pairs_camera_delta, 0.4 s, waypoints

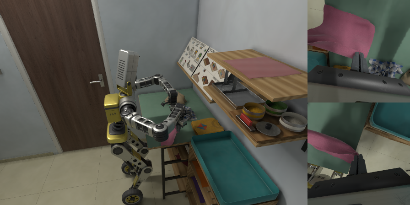R 186 208 1334, 3 82 57, 67 41 -62, 2. L 157 110 1488, 5 85 52, -11 -52 85, 2. Base. Camera 1826, -5 -85 -53

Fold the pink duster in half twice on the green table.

R: position x=+43 y=+18 z=+20 rotation rx=+0.0 ry=+0.1 rz=-0.2 grip=-2 | L: position x=+43 y=+19 z=+19 rotation rx=+0.0 ry=+0.1 rz=-0.2 grip=+2 | base forward=+0 left=+0 turn_left=+0.0
